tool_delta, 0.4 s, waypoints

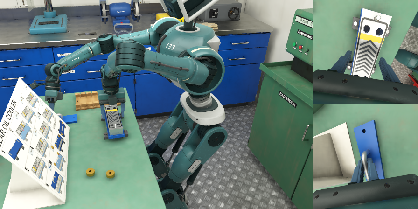R -467 722 1062, -7 89 -46, -25 43 87, 12. L -180 692 1035, 0 100 0, 97 0 25, 72. Base. Camera 750, 1 52 85, 100 -2 0

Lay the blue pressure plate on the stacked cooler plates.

R479482423500500500489 L457481439501500462500 B500500500
